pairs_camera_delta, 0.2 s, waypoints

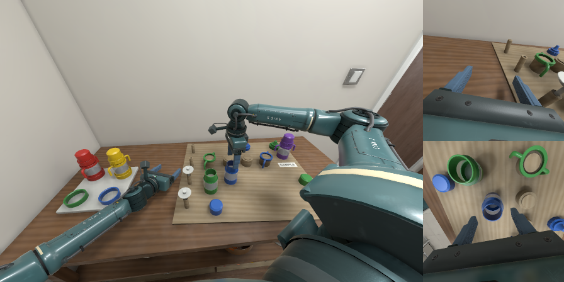R 86 73 575, -1 83 56, -14 -56 82, 72. L -196 130 646, 23 -27 94, 97 15 -20, 88. Base. Head -35 34. Camera 1334, 0 -83 -56

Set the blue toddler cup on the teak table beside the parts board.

R: position x=+0 y=+13 z=+7 rotation rx=+0.0 ry=+0.2 rz=-0.4 grip=-7 | L: position x=+0 y=+0 z=+0 | head pan=+0.1 tilt=+0.0
